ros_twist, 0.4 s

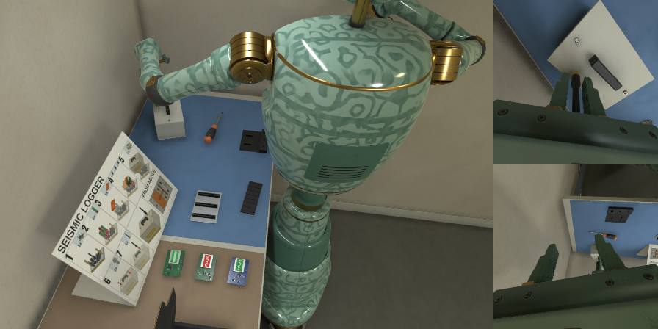R 397 -125 392, 24 47 -85, -97 1 -26, 58. L 390 576 133, -1 0 -100, -73 -68 0, 21. Base. Camera -752 301 1040, 66 -6 -75, -4 -100 5

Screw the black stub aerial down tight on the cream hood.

right_twist: {linear: {x: 0.000, y: 0.000, z: 0.000}, angular: {x: 0.00, y: 0.00, z: 0.00}}
right_gripper: {position: 0.058}
left_twist: {linear: {x: 0.000, y: 0.001, z: -0.002}, angular: {x: 0.00, y: -0.01, z: 0.07}}
left_gripper: {position: 0.021}
cmd_vel: {linear: {x: 0.000, y: 0.000}, angular: {z: 0.000}}
